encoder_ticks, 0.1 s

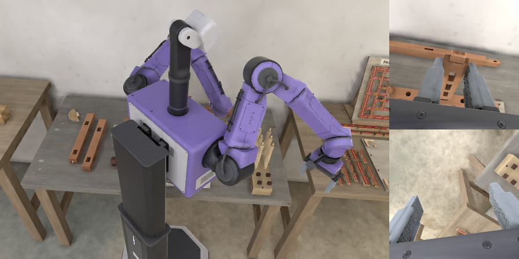R joints 160 -14 -40 126 47 -60 -40, 353 -414 390, 0 0 -100, 0 100 0, 94. L joints 117 17 43 119 20 114 110, 501 201 297, 62 61 -50, 70 -71 0, 31. Torso joints 832. Base. Camera -478 -581 1276, 52 49 -69, 73 -68 7
3874,1883,1594,3486,2578,1367,1590,94,3375,2243,2533,3400,2278,3350,3302,31,832,0,0,2048

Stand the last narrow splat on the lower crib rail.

3874,1883,1594,3486,2578,1367,1591,94,3371,2241,2533,3396,2278,3351,3304,0,832,0,0,2048
